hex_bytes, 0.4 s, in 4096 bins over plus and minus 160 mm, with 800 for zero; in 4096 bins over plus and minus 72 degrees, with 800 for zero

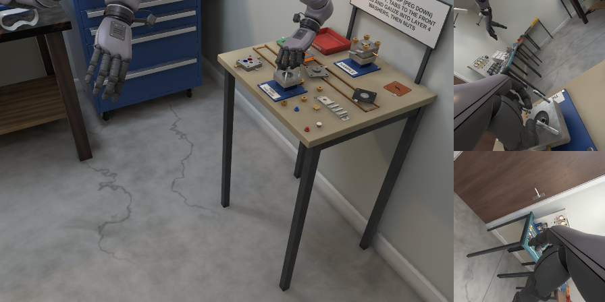R -255 536 826, -43 87 -24, 33 -10 -94, 96, tips 15 -12 123, 26 105 124, 5 106 125, -16 106 122, -40 102 103. L 221 725 1219, -2 97 -24, 73 18 66, 8, tips 15 -30 108, 22 -62 110, 5 -44 75, -11 -40 64, -27 -38 58. Base. Camera 797, 2 66 75, 100 -3 0

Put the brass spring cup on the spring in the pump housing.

8008008008008008000008008008008008008008008008008008008008008008007FA7FA7C8800800800EB080080080080080080080080080080280080C7FA80E81B800800800
